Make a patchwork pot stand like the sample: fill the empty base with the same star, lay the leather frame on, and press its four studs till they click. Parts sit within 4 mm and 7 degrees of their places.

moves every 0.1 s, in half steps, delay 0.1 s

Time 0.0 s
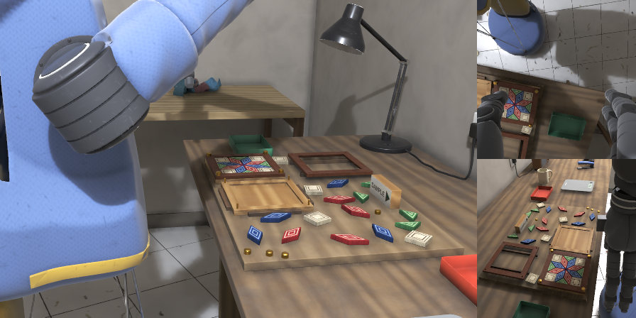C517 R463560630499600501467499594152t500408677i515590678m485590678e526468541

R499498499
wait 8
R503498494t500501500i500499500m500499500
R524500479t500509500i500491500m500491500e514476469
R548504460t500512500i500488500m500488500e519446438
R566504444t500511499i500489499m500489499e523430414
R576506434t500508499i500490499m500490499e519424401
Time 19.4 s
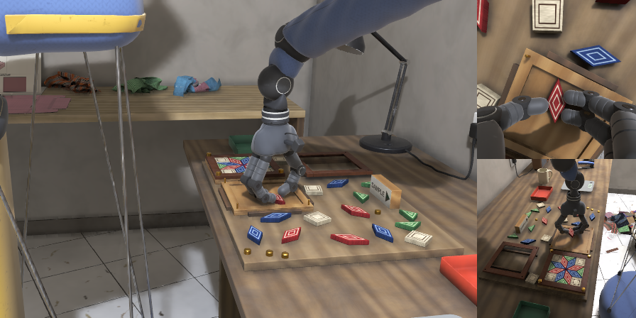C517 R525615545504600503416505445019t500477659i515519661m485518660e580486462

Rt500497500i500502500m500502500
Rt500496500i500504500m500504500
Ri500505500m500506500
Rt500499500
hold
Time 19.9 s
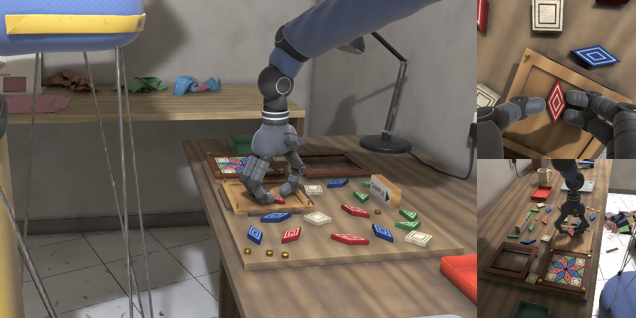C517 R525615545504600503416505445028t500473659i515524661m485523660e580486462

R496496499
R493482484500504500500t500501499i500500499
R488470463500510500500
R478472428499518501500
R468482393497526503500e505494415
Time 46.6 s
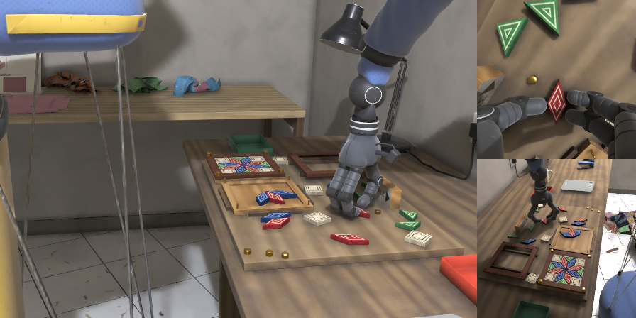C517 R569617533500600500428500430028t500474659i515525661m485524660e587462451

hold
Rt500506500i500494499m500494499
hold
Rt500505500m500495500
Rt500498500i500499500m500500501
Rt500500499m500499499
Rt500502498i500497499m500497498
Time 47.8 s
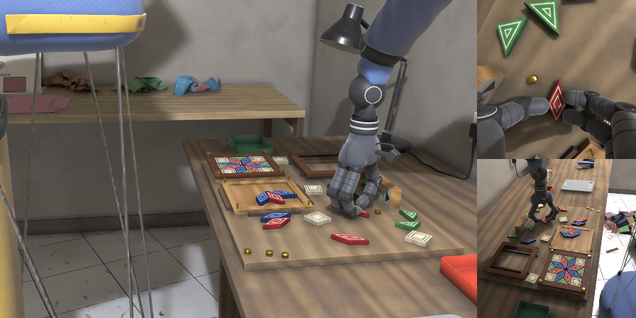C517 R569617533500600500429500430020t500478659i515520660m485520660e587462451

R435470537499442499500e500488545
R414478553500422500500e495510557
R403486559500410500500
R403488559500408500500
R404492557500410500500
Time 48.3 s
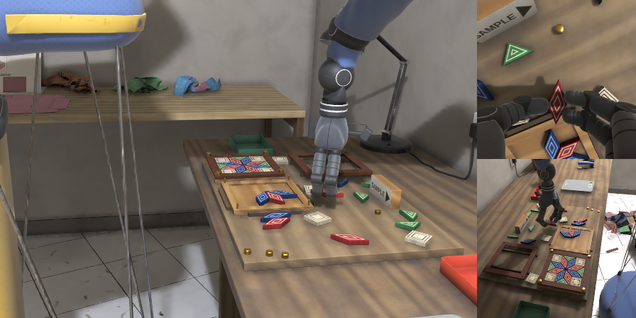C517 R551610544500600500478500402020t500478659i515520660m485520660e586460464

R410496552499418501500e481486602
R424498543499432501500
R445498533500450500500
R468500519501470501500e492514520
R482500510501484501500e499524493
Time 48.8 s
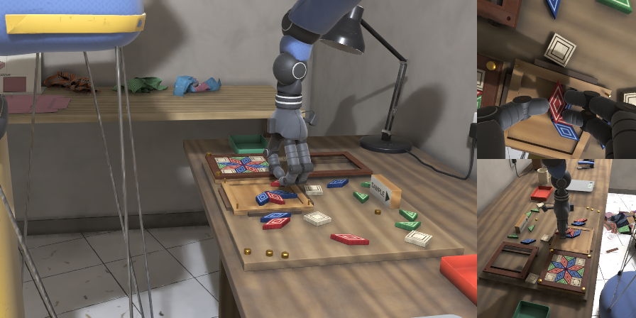C517 R530610557500600500546500411020t500478659i515520660m485520660e581456489

R489500506500492500500e501528484
R492500503500496500500e499524490
R494500503500498500500e500512494
R497498503500498500500
R497498503
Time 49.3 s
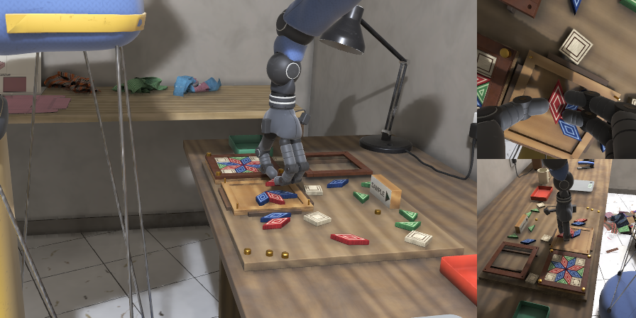C517 R527610558500600500554500416020t500478659i515520660m485520660e581461488

hold
hold
R499508501503500500500
R499518501506502500500
R499516501
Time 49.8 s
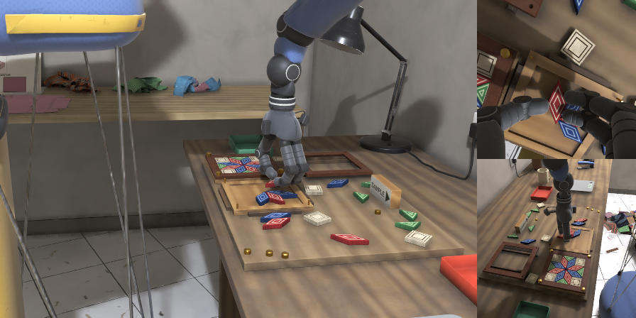C517 R527611559500600502554502416020t500478659i515520660m485520660e581462487

R499510499503500500500
R497506500
hold
R497500503
hold
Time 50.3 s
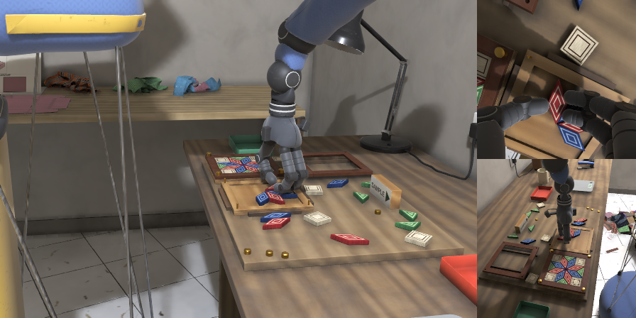C517 R527614558499600504554503416020t500478659i515520660m485520660e581465485

R499498501
hold
Rt500504498i500497499m500497500
Rt500501499i500499500m500499500
Rt500499500i500501500m500501500
Rt500498500i500502500m500502500
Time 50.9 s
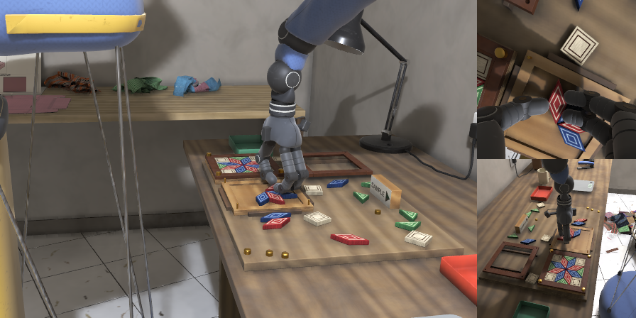C517 R527614559499600504554503416020t500478659i515520660m485520660e581465485

hold
hold
R499496499m500501500
R504484487500506500500
R514474472500514500500
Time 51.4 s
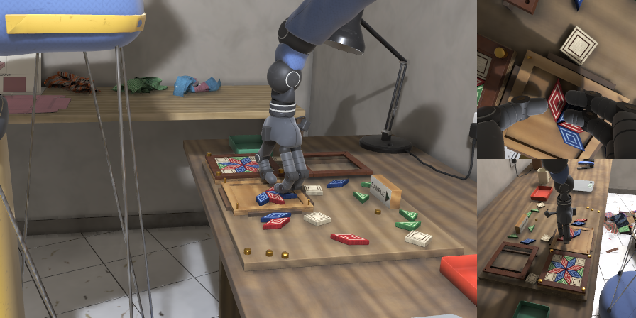C517 R527614558499600504553503415023t500476659i515522660m485522660e581465485

R529476439497526500500
R545484409497538500500t500501500
R550492395497544500500e520492380
R553496392497546500500e515490377
R551498394497548500500e509490374
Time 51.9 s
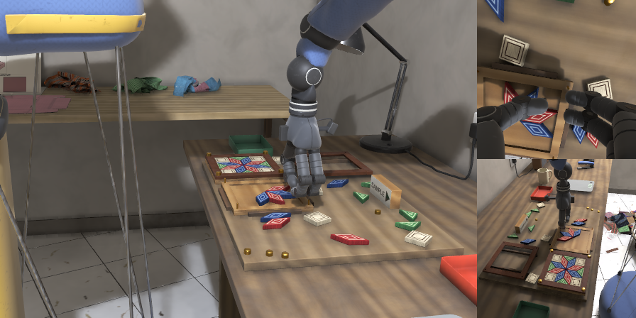C517 R538609537500600502524502403023t500476659i515522660m485522660e586461463

R552498396497548500500e503490374
R552500396497546500500e496492376
R550500401497544500500e489498377
R543502413499538501500e478522374
R533504429500530500500e474530393
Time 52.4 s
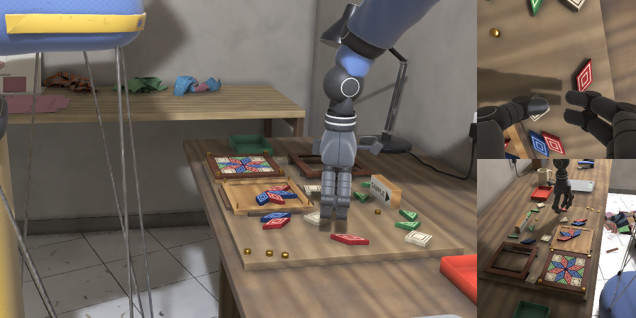C517 R553610508500600501481501402023t500476659i515522660m485522660e586459430

R521504453499520499500
R511502477499510499500
R504500493499504499500
R501500496499504499500
R500498494
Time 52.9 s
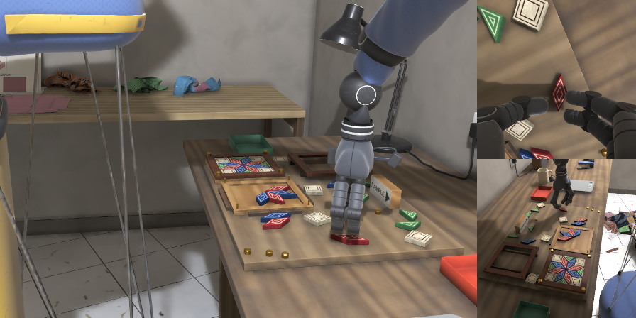C517 R558611499500600500468500405023t500477659i515522660m485522660e582462414

hold
R499498499500500500500
hold
hold
hold
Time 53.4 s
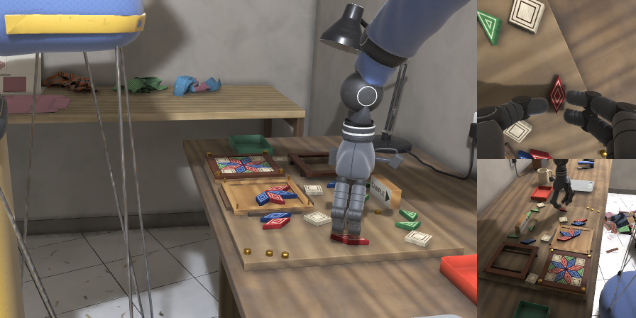C517 R558611498500600500467500406023t500477659i515522660m485522660e582462413

R500512500t500497500i500503500m500503500
R503528497
R501528499t500498500
R499520501
hold
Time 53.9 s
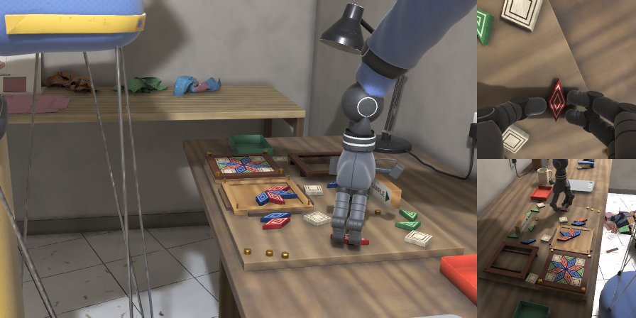C517 R559617498500600500467500406028t500474659i515525660m485524660e581466413

hold
hold
R497498500
Rt500506500i500495500m500496500
Rm500495500
Rt500505500i500495500m500495500
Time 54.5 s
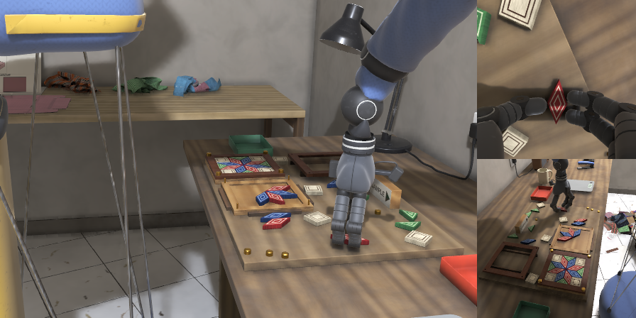C517 R558617498500600500467500406026t500475659i515524660m485524660e581467413

Rt500503500i500495500m500495500
Rt500499499i500499499m500499499
Rt500501498i500497498m500498498
Rt500503497i500496497m500497498
Rt500504497
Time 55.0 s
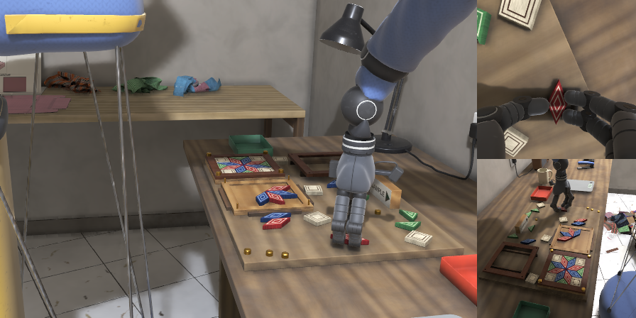C517 R559617498500600500467500406020t500477659i515520660m485520660e581467413

R497494503t500505498m500497499
R492480509500496500500
R482466519500490500500
R457468544500478500500
R430476571500464500500e518498588
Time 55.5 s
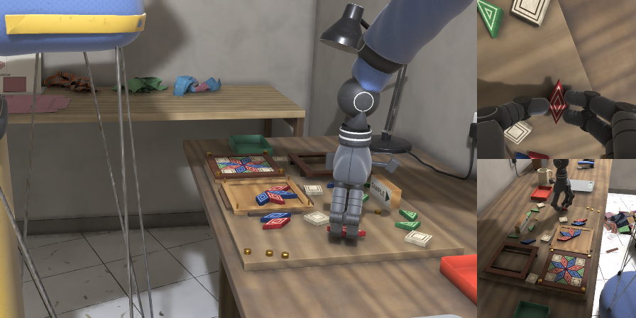C517 R556613500500600500472500404020t500478659i515520660m485520660e582465414

R416484588499454499500
R412486593497452500500
R410490591499452501500
R410492591500452500500e500516626
R412494590500452500500e493512633
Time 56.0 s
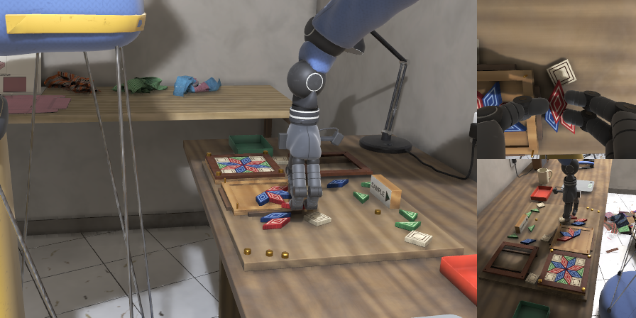C517 R533610525500600500515500401020t500478659i515520660m485520660e586467445

R414494590500454500500e485512629
R423496578501460501500e481510610
R437500564501468501500e482508586
R459502541500480500500e488510552
R479500521500488500500
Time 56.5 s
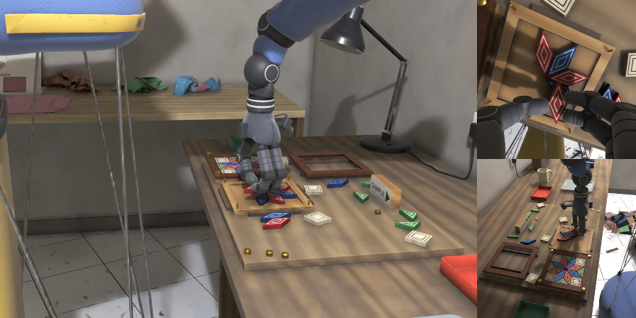C517 R513609546500600500550500413020t500478659i515520660m485520660e582470478

R487500510
R490500507500496500500
hold
R496498504
hold
